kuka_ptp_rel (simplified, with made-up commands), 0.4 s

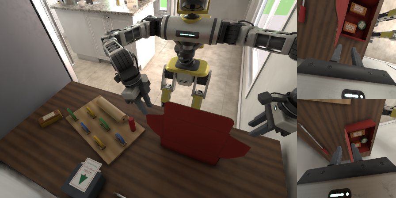R joints 94 19 -79 64 -79 88 -41, 553 -50 1063, 1 34 -94, -100 5 1, 30. L joints 106 51 -98 66 116 -92 -72, 525 318 1065, 0 -33 -94, -100 -2 1, 30. Torso joints 417. Base. Camera 914 131 1519, -64 -30 -71, -37 93 -6

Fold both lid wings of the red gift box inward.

R: PTP_REL {A1 0.05, A2 0.08, A3 0.01, A4 0.29, A5 -0.02, A6 -0.01, A7 0.22}
L: PTP_REL {A1 -3.16, A2 -11.45, A3 1.43, A4 -21.06, A5 -0.29, A6 -3.83, A7 -11.06}
